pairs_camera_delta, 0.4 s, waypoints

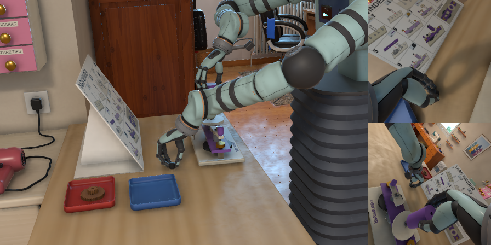R 81 -105 1323, 4 94 35, -86 21 -46, 29, tips 12 18 105, 20 59 105, 5 61 105. L -34 112 1217, 6 94 34, 97 3 -26, 10, tips 13 -26 104, 20 -48 105, 6 -50 105. Base. Camera 529, -6 -94 -34

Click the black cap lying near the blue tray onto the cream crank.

R: position x=+2 y=+32 z=+11 rotation rx=+0.0 ry=+0.0 rz=+0.1 grip=-15 thumb thumb_x=+1 thumb_y=+12 thumb_z=-2 index index_x=-1 index_y=-8 index_z=-2 middle middle_x=+0 middle_y=-3 middle_z=-1 | L: position x=-1 y=+0 z=+0 rotation rx=-0.2 ry=-0.1 rz=-0.1 grip=-10 thumb thumb_x=+2 thumb_y=-17 thumb_z=-6 index index_x=-1 index_y=+8 index_z=-4 middle middle_x=-1 middle_y=+8 middle_z=-4 | base forward=+0 left=+0 turn_left=+0.0
